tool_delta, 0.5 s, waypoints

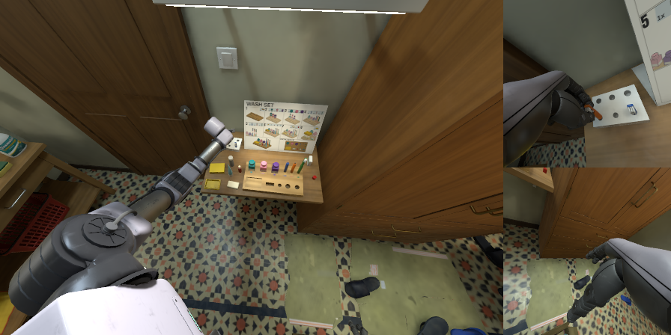R 310 773 -224, 0 100 0, 71 0 70, 96, tips 15 -12 123, 26 105 124, 5 106 125, -16 106 122, -40 102 103. L -168 751 636, 0 100 0, 15 0 -99, 3, tips 14 -38 124, 22 -61 126, 5 -51 123, -11 -40 60, -27 -38 55. Base. Head 45 60. Camera 856, 0 87 50, 100 0 0

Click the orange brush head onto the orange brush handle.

R499500500500500500500t500500500i500500500r500500500 L605573446501501497497t503482493i499514494m500503499r500499496l500499497 B500500500
